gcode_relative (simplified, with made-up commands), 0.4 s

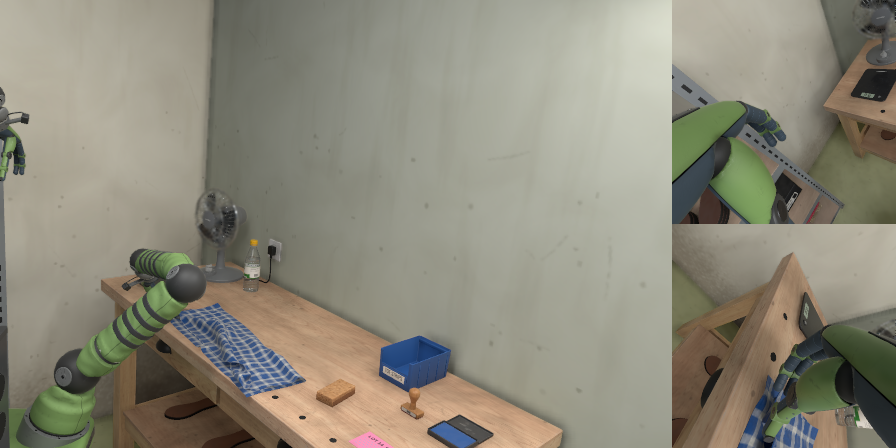R 475 -419 60, 18 -49 -85, 93 38 -2, 35, tips 15 16 147, 23 66 143, 6 66 144. L 361 19 508, 0 0 -100, -100 0 0, 118, tips 15 27 141, 23 -110 144, 6 -110 144. Camera -1447 -578 816, 95 -21 -21, -19 -98 10

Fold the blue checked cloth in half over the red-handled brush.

T1 G91 G1 X-8.3 Y-19.0 Z15.7 A13.6 B5.9 C-4.3 S35.3
